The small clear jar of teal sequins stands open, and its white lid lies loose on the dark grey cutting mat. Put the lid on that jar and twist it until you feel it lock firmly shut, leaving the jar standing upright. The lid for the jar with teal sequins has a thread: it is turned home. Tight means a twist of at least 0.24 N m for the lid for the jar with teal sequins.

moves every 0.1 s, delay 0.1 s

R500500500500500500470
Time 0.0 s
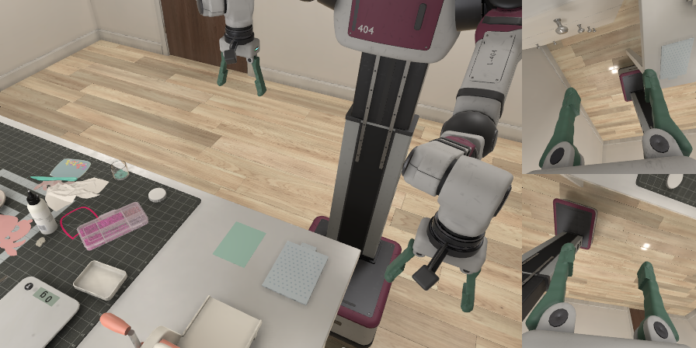C542 R485627473500600500410500544100e460543519 L565638336501600500410501544100e589601389

R489501498500502503500
R472503495499505508500
R459504493499507510500
R454504493499509511500e499507504
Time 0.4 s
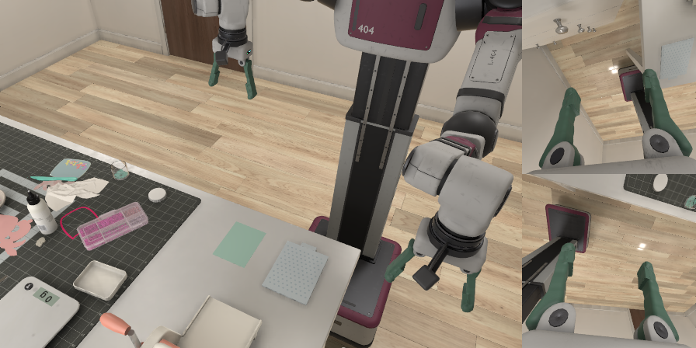C542 R475628471491600499414492550095e460543518 L565638336501600500410501544100e589601389

R452503494498511512500e499513506
R450502495497512512500e498516507
R448502496497514511500e498519508
R447503498496516511500e498523507
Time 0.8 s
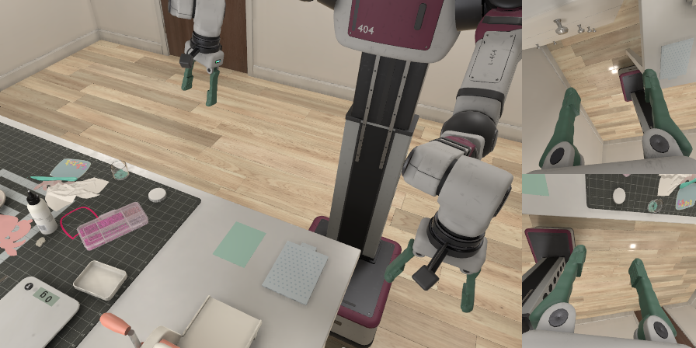C542 R450629468473596499429481568070e460550521 L565638336501600500410501544100e589601389

R447504499495517510500
R446505500494519509500
R445507501493522508500
R446508501493524507500
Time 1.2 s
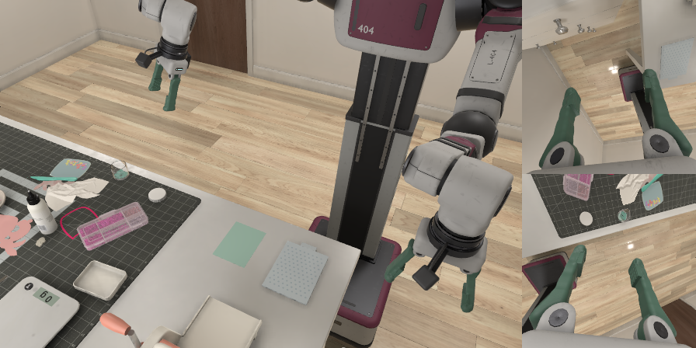C542 R428632467463593500452481586070e459563523 L565638336501600500410501544100e589601389

R449509502493526504500
R453511502492526502500
R458512502492526501500
R464511501493526499500
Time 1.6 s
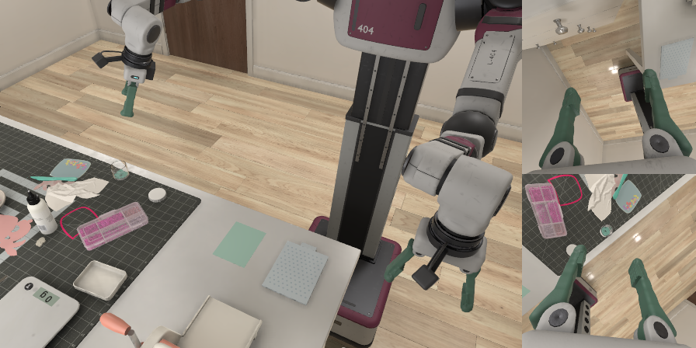C542 R405637468463593506495492600070e458579517 L565638336501600500410501544100e589601389

R470510500494525496500
R476509500494523495500
R482507500494522495500
R487505501495521494500
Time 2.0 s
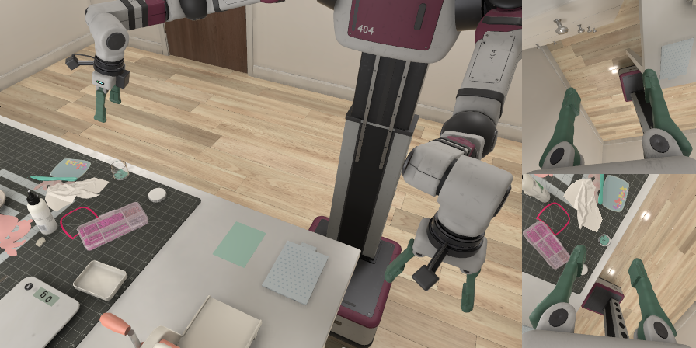C542 R396641468473596508525499597070e455584504 L565638336501600500410501544100e589601389

R492502500497514495500
R497500499498506498500
hold
R501499500500500501500
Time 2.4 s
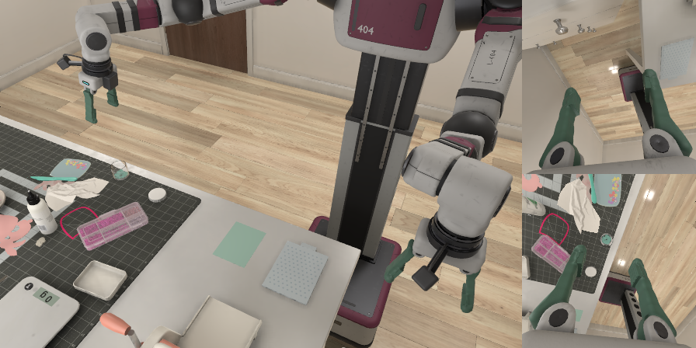C542 R394641469480598508538500593070e454583498 L565638336501600500410501544100e589601389

hold
R500500500
R499502500 L500502500
R500507499e500507500 L500507500e500507500
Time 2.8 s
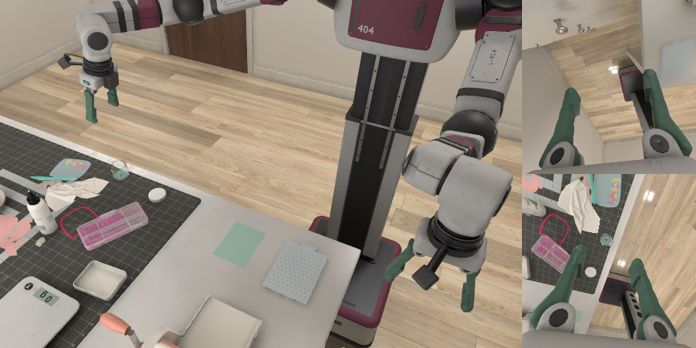C542 R394641469479597509538500593070e454584498 L565638336501600500410501544100e589601389

R500513499e500514500 L501513500e500514500
R500519500e500519500 L501518500e500519500
R500523500e500522500 L500523500e500521501
R500525500e501523500 L500525500e500522501
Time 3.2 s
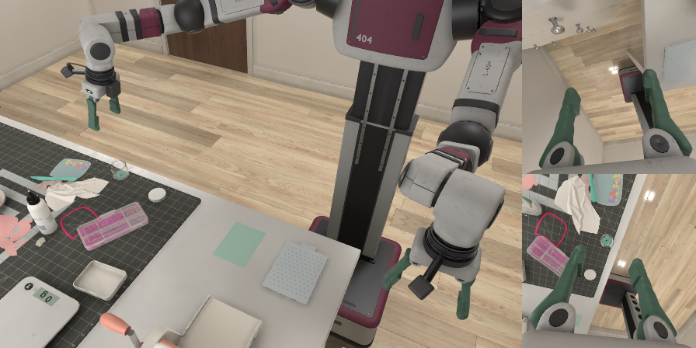C542 R394650468479597508538500593070e455592498 L565646336501600500410501544100e589609389

R500523500e500522500 L500523500e500521501
R500520500e500520500 L500521500e500520500
R501519500e500520500 L500520500e500520500
R501520500e500520500 L501520500e500520500
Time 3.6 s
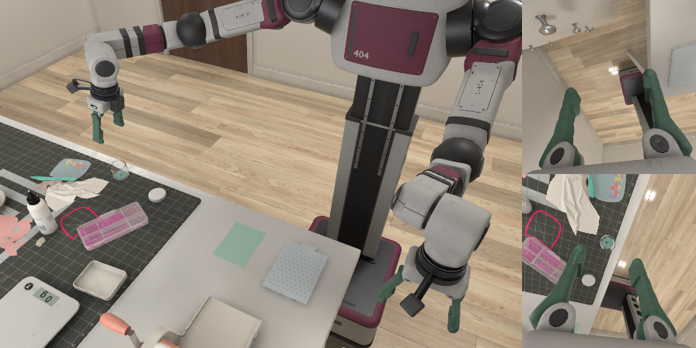C542 R394661468479597509538500593070e455601498 L565657336501600500410501544100e589619389

R500520500e500520500 L500519500e500520500
R500519500e500520500 L500519500e500520500
R500519500e500520501 L500520500e500520500
R500519501e500520501 L500520500e500520500
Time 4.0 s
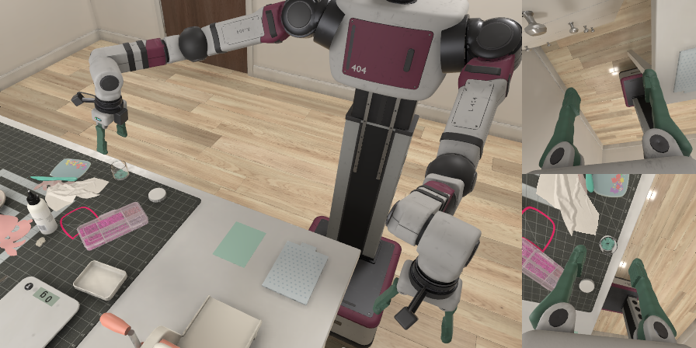C542 R394669468479597508538500593070e455610498 L565665336501600500410501544100e589628389

R500520500e500520500 L501520500e500520500
R500519500e500520500 L500518500e500519500
R500517500e500519501 L500516500e500519499
R500512500e499516502 L500512500e500517499
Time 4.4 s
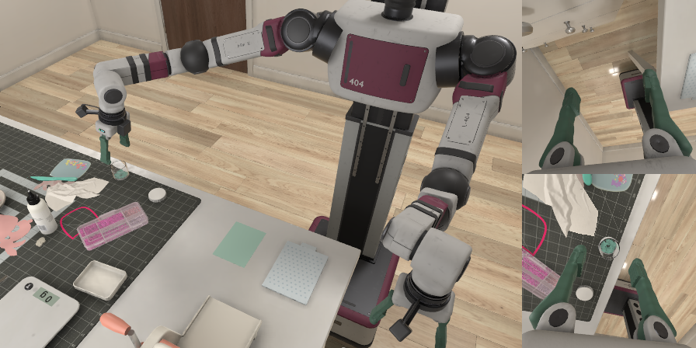C542 R394678468479597509538500593070e455619498 L565674336501600500410501544100e589636389

R501506500 L501506500
hold
hold
hold
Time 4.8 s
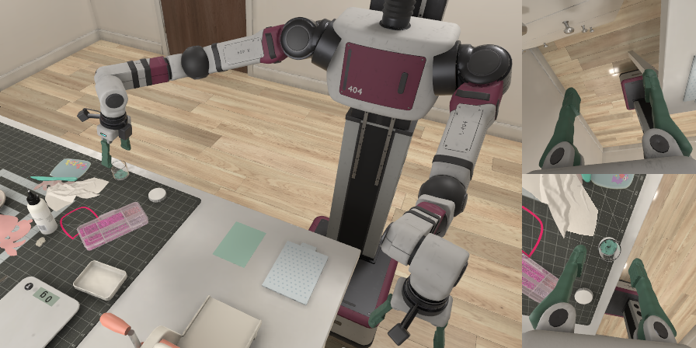C542 R394679469479597508538500593070e454621498 L565675336501600500410501544100e589639389

hold
R499511501500500500496
R498522503
R497526503
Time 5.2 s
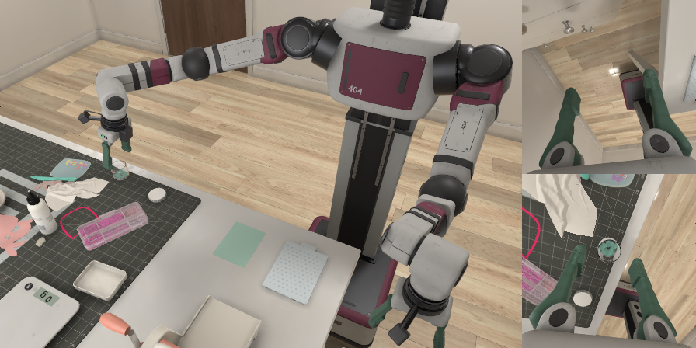C542 R394685469479597509538500593069e455623497 L565675336501600500410501544100e589639389

R495524503
R496519502
R498514501
R499506500
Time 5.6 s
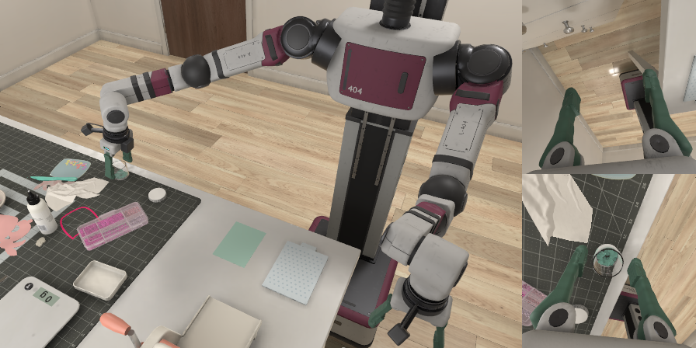C542 R392693470479597508538500593066e455625492 L565675336501600500410501544100e589639389

hold
hold
R500500501500500500460
hold
hold
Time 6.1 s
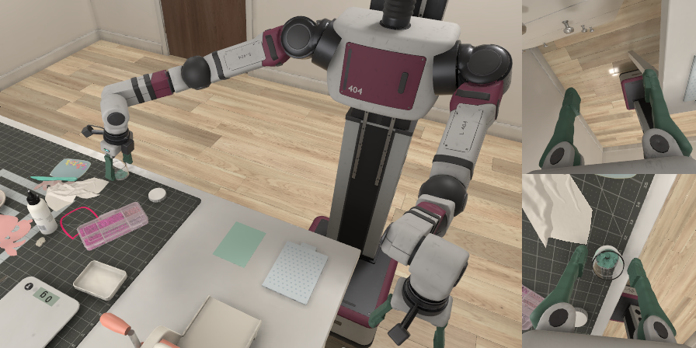C542 R392693470479597508538500593066e455625492 L565675336501600500410501544100e589639389

hold
R500500500
hold
hold
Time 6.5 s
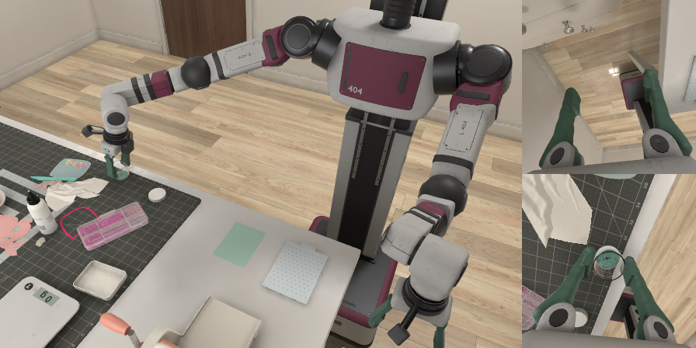C542 R392693470479597508538500593043e455625492 L565675336501600500410501544100e589639389

hold
hold
hold
R506494497
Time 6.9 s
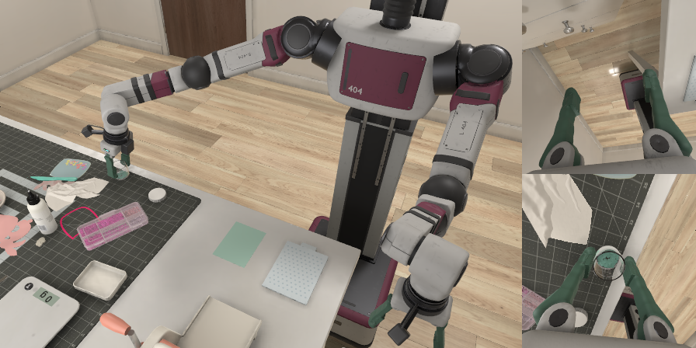C542 R392693470479597508538500593043e455625492 L565675336501600500410501544100e589639389

R512489494
R517493492
R518501491
R512507494 L500500500
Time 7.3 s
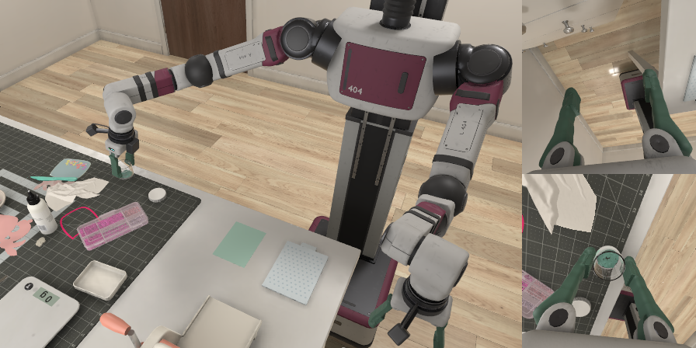C542 R399691466479597508538500593043e457628499 L565675336501600500410501544100e589639389

R505509497
hold
hold
hold
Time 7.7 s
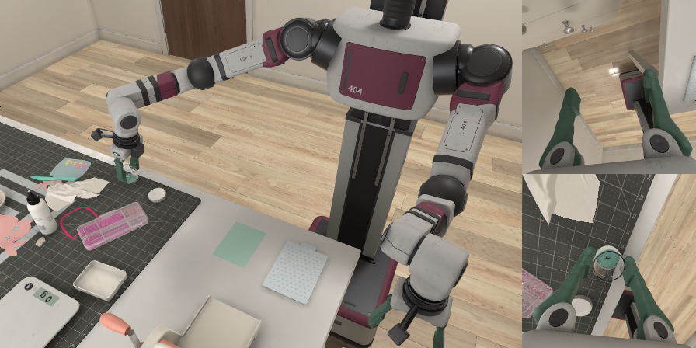C542 R400693466479597508538500593043e457629498 L565675336501600500410501544100e589639389

R500501501500500500527
hold
hold
R500500500
hold
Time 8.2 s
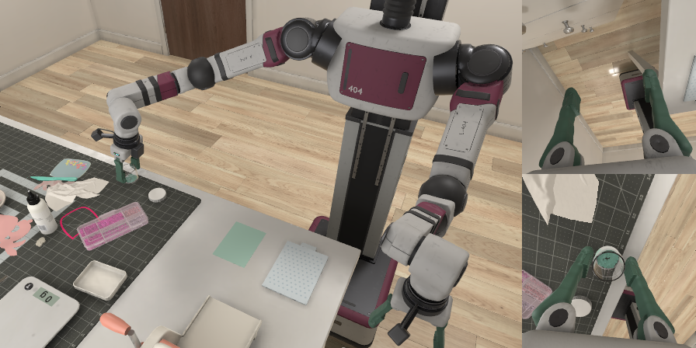C542 R400693466479597508538500593058e457629498 L565675336501600500410501544100e589639389

hold
hold
hold
R502494499
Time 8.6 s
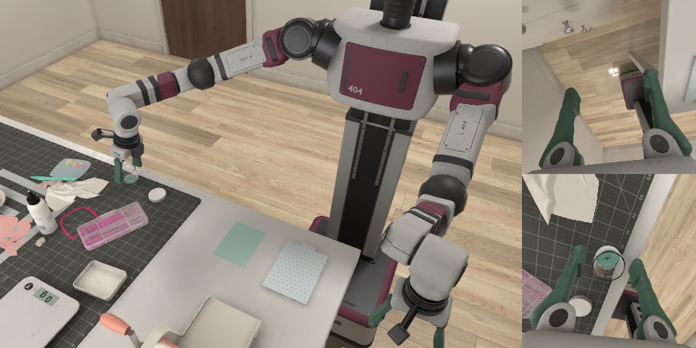C542 R400693466479597508538500593070e457629498 L565675336501600500410501544100e589639389

R504483498499500498500
R511477494498500496500
R520477487498500495500
R528484480498500493500
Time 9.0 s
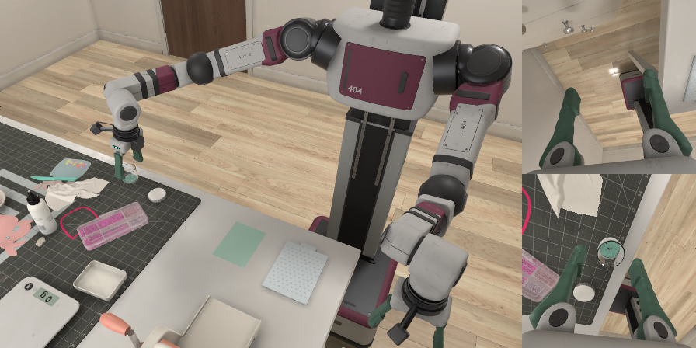C542 R407683462485599506538500593070e456626501 L565675336501600500410501544100e589639389

R533494475497500492500
R533501474496500492500
R530503476497500492500
R525502480497500493500
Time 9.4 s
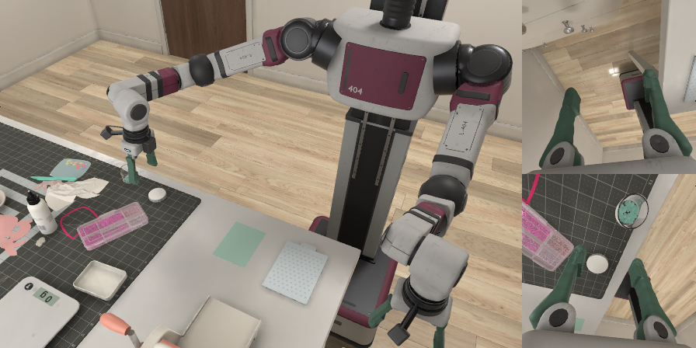C542 R420683451496600502537500593070e457629499 L565675336501600500410501544100e589639389

R518501486498500495500
R512501492499500497500
R506500496
hold
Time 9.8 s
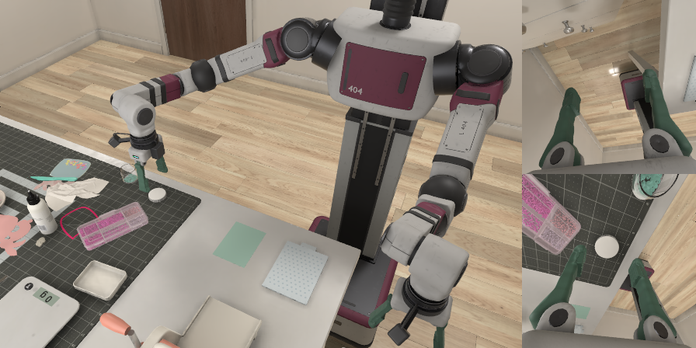C542 R425683448499600500538500593070e458631498 L565675336501600500410501544100e589639389

hold
hold
R500510499500500499496
R500521498
R500525497
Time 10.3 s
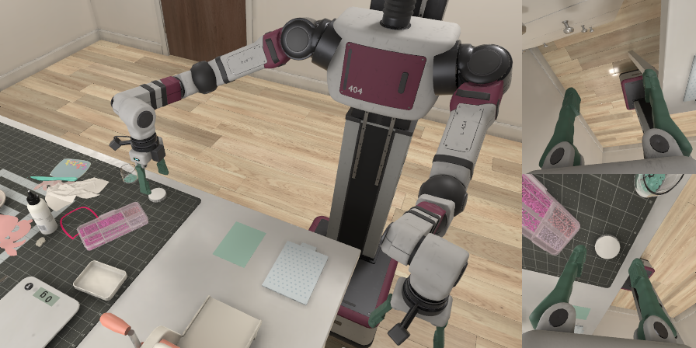C542 R425688448501600500538500593070e459633496 L565675336501600500410501544100e589639389

R501524498
R501519500
R500513501
R500506500
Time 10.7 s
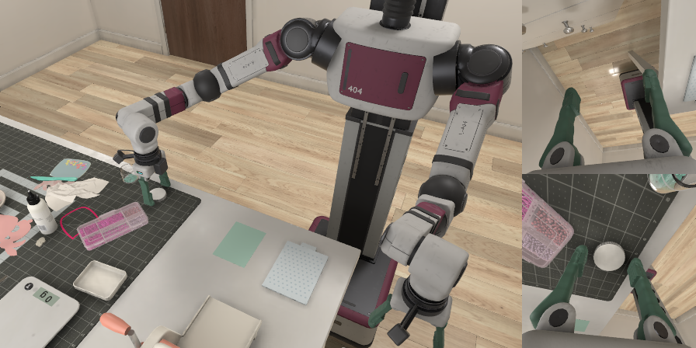C542 R425697448501600500538499593066e461637495 L565675336501600500410501544100e589639389

hold
R500500500
R500500500500500501470
hold
hold
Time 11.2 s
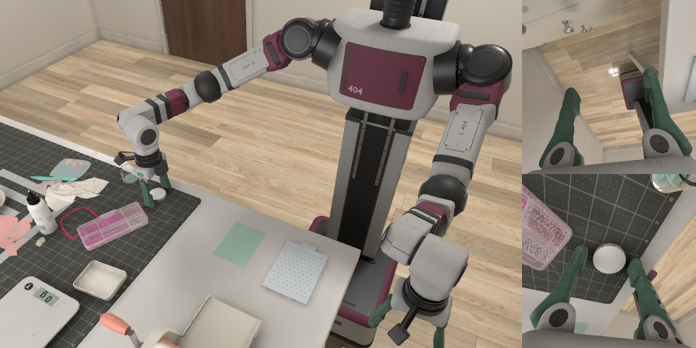C542 R425697447500600500538500593066e461637495 L565675336501600500410501544100e589639389

hold
hold
hold
hold
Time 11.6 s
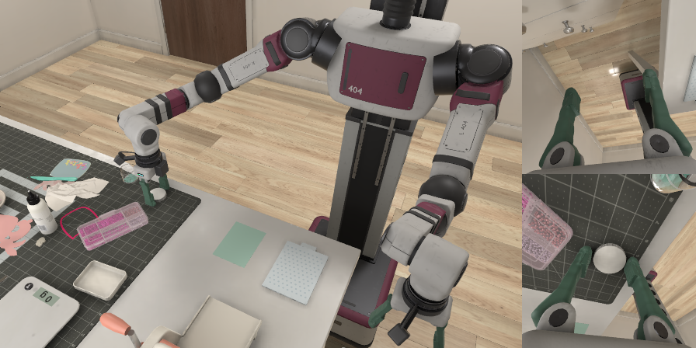C542 R425697447500600500538500593049e461637495 L565675336501600500410501544100e589639389

hold
hold
hold
R500487500
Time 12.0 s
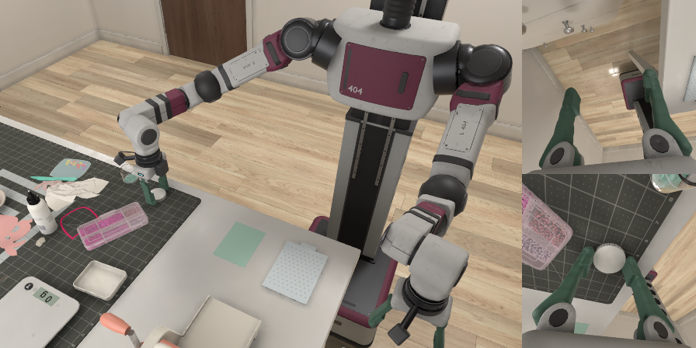C542 R425697447500600500538500593047e461637495 L565675336501600500410501544100e589639389

R499472501
R494462505
R487459510
R476472519
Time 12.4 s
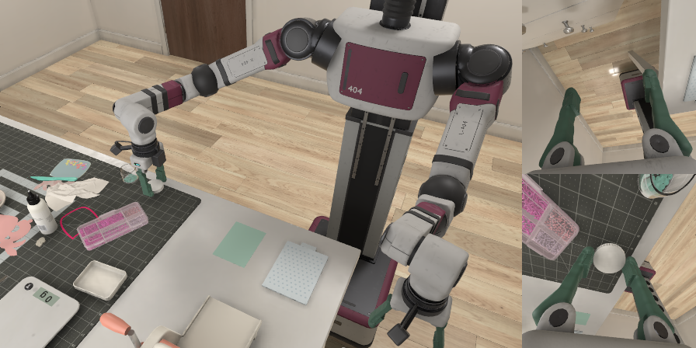C542 R423684449499600500538500593047e457629498 L565675336501600500410501544100e589639389

R465489527
R462499529
R464502528
R470502523500500501500
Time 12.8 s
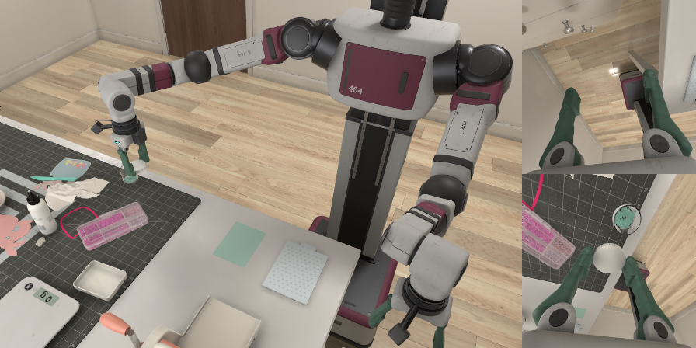C542 R406679461501600500538500593047e454622496 L565675336501600500410501544100e589639389

R478501517
R488501510
hold
hold
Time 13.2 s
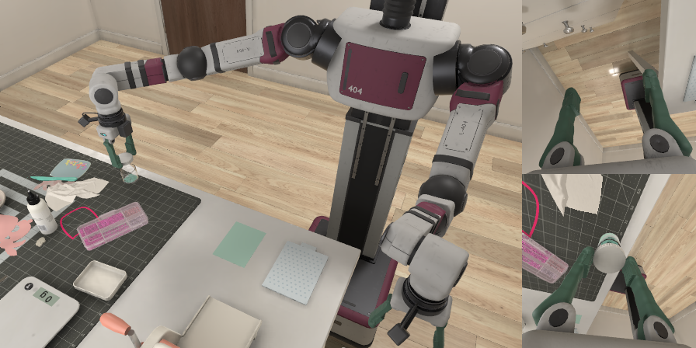C542 R400679466500600500538500593047e453619492 L565675336501600500410501544100e589639389

hold
R501507500
R502513500
R502514499
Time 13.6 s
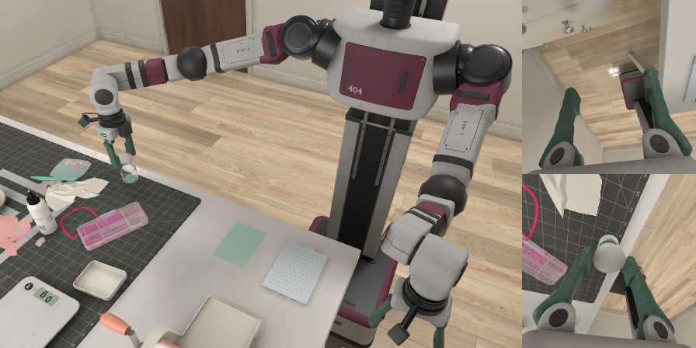C542 R400682466500600500538500593047e454620492 L565675336501600500410501544100e589639389

R501511499
R501508500
R501506500
R500507500
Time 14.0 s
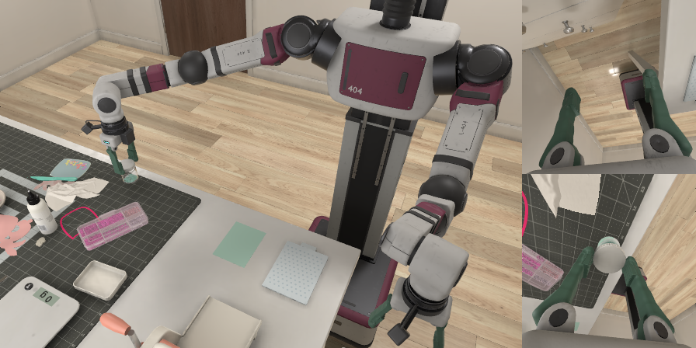C542 R401686466500600500538500593047e454622491 L565675336501600500410501544100e589639389

R500508500
hold
hold
R499508500500523499500
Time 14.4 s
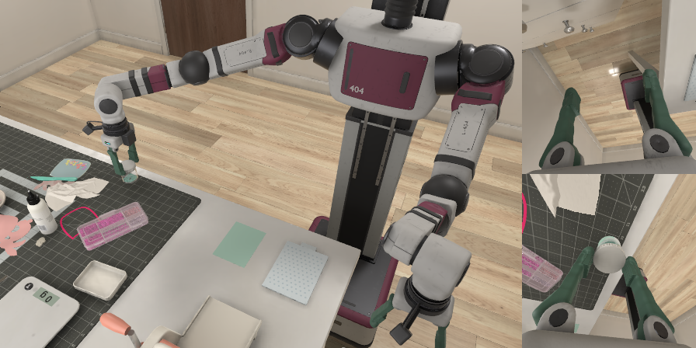C542 R401686466499600500538501593047e454621490 L566675336500600500410500544100e589639389

R499508500500546499500
R499508500500552499500
R499508500500553499500
R499508500500554500500
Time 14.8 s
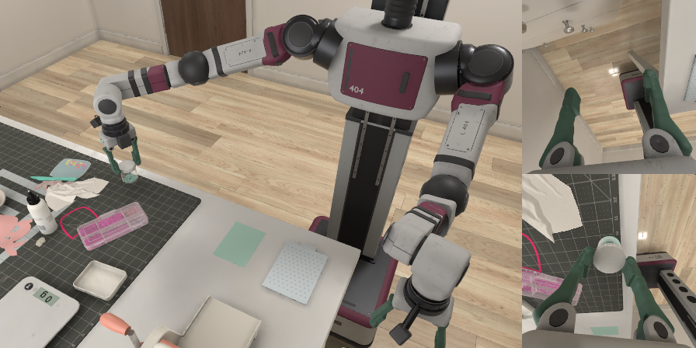C542 R400686466500600500590500543047e454621489 L566675336500600500410500544100e589639389

R499508501500554500500
R498508501499553499500
R498508501500553499500
R499508501500554499500
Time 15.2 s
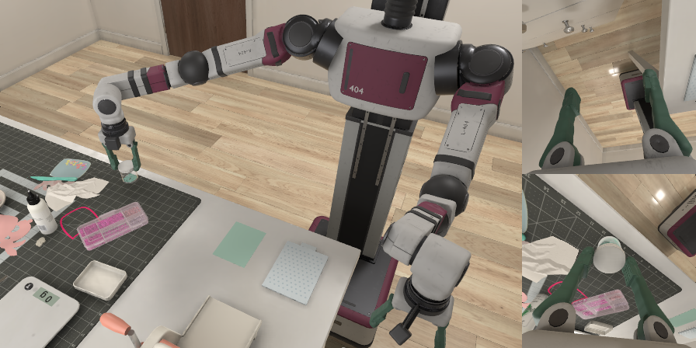C542 R400687466500600499596500473047e454620488 L566675336500600500410500544100e589639389

R499508502500554500500
R499508502500553500500
R499508502500550499500
R500508502500531499500
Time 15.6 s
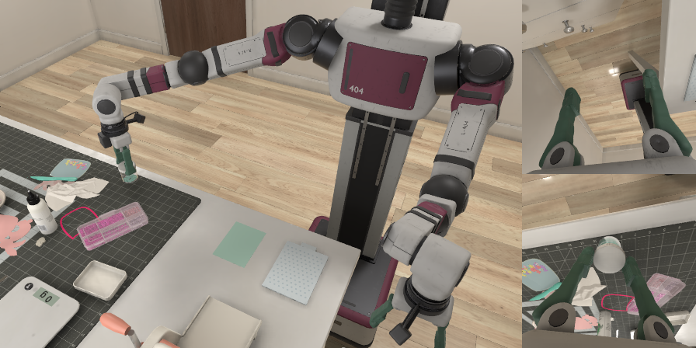C542 R400687466500600499539500408047e454620488 L566675336500600500410500544100e589639389

R500508501501511500500
hold
hold
R500499501499498499500 L483499503499498506472
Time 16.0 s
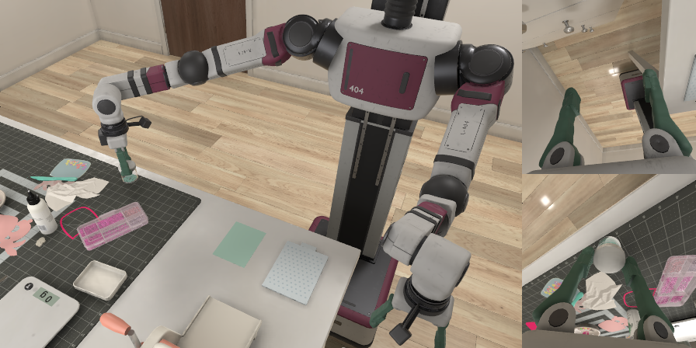C542 R400687466499600500530500405047e454620488 L566675336500600500410500544100e589639389

R501488500499495498500 L469497507498496513500
R504473495498493499500 L466495514500495514500
R511464490497492499500 L468495518504495513500
R521467481497489499500 L466494518506494514500
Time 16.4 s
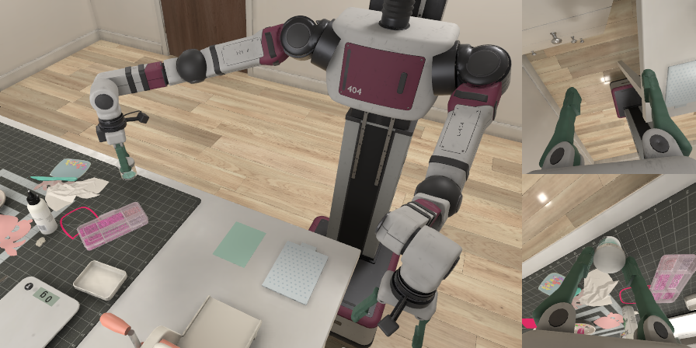C542 R402677464500600497539497408047e454619495 L551673341482598499409483537086e587642392

R529476471497488498500 L460493518506494516500
R533487466497487498500 L456493519507493517500
R534495465496485498500 L455493522510493517500
R535498465495484498500 L455493525513493516500
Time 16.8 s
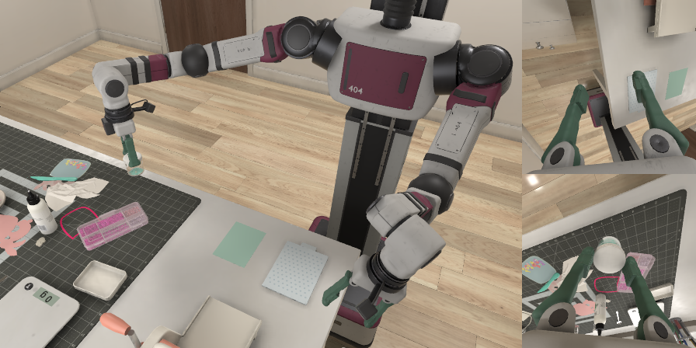C542 R416670450502600493557493418047e454621498 L532670349458590507413457524072e584643396

R536498464494484498500 L455493528515492516500
R535497464494483499500 L456494531518491515500
R535498463494483499500 L457496533521491514500
R535498463494483500500 L460499533523490512500
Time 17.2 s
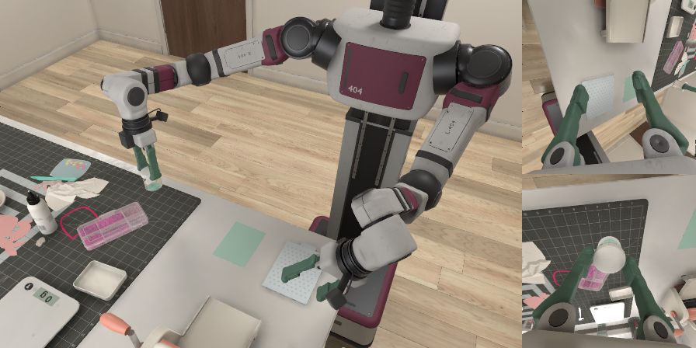C542 R430669437506599487574487434047e456627493 L514668361439577519422437503072e580644400

R535498463494482500500 L464502532525490509500
R536497464494482500500 L469504530526491506500
R535497464493483501500 L472505528526491504500
R534498464493483501500 L476507525526491502500
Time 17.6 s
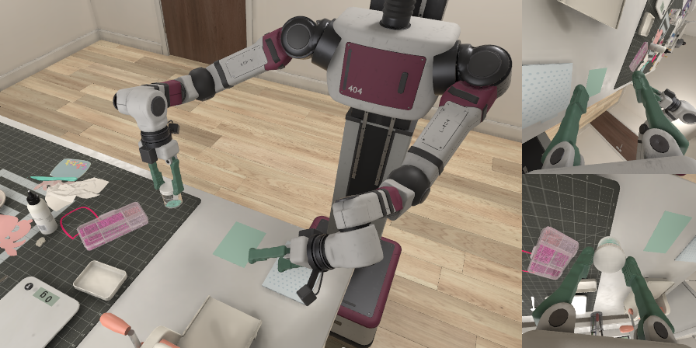C542 R445668421509598480589483458047e460634484 L498669374426558535432434467072e576645405

R535498465494484501500 L479508523525492500500
R536498465494485502500 L481508520524492499500
R536498466494486502500 L483508517523492498500
R536498469495487501500 L485508514521493497500
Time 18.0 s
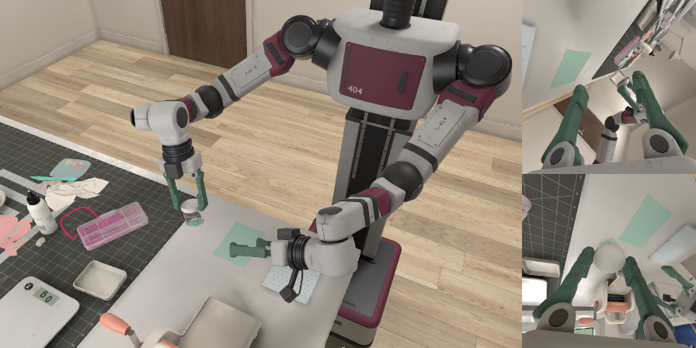C542 R462668406513596474597482482047e466641472 L488672384421542544439453436072e573643406

R536498471495488501500 L486508513519493496500
R533499475495490502500 L488507511518494496500
R529499480496491502500 L490506508515495497486
R523499486497493501500 L494503504508496498500
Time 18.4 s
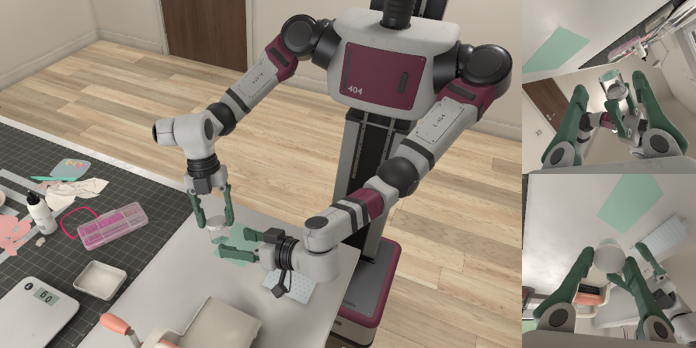C542 R477667394515594470599485500047e474645461 L482675389418532548444477420072e570638405

R517499490497495501500
R509499495498497500500 L500500500500500500500
hold
R500500500
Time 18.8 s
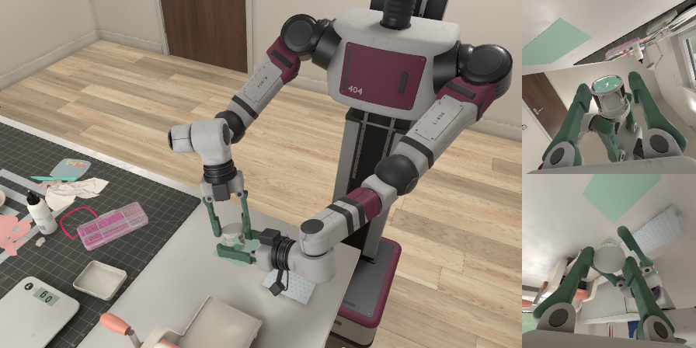C542 R483667390516593468599485508047e477646459 L481676390417531547446481418058e570638405

hold
hold
L501500500
hold
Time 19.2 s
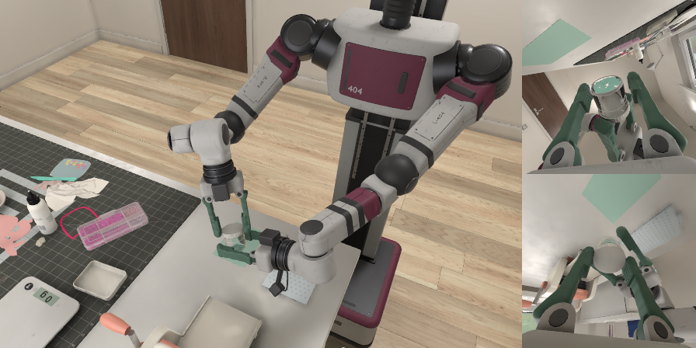C542 R483667390516593467599485508047e477647459 L481676390417531547446481418058e570638405

hold
hold
L500500500500500500468
hold
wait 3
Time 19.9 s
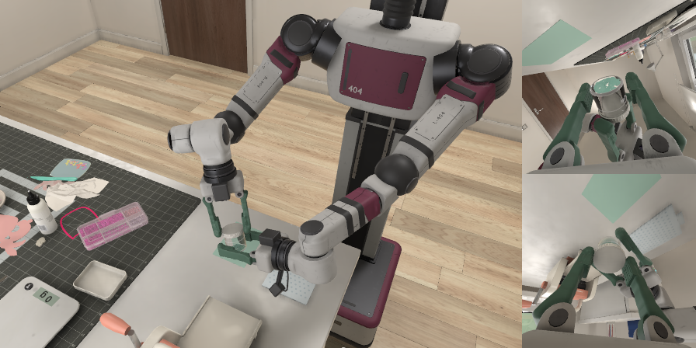C542 R483667390516593468599485508047e477647459 L481676390417531547446481418041e570638405

hold
hold
hold
R500500500502510497500
